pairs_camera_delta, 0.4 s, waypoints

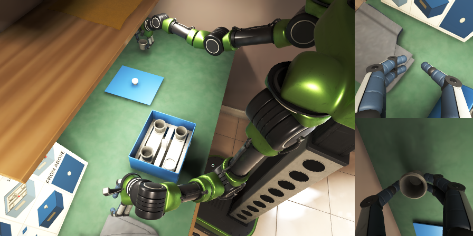R -207 -451 1376, -27 39 88, 86 51 4, 42, tips 0 -32 144, 12 28 146, -12 27 147. L -202 279 755, -54 57 62, -21 -80 56, 30, tips 0 24 145, 12 -23 147, -12 -23 146. Base. Camera 934, 9 -57 -81

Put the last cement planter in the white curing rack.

R: position x=+38 y=+98 z=-121 rotation rx=+2.2 ry=-8.9 rz=-23.4 grip=-15 thumb thumb_x=+0 thumb_y=+15 thumb_z=-3 index index_x=+0 index_y=-14 index_z=-3 middle middle_x=+0 middle_y=-14 middle_z=-4 | L: position x=+0 y=+0 z=+0 grip=-1 thumb thumb_x=+0 thumb_y=+0 thumb_z=+0 index index_x=+0 index_y=+0 index_z=+0 middle middle_x=+0 middle_y=+1 middle_z=+0 | base forward=+0 left=+0 turn_left=+0.0
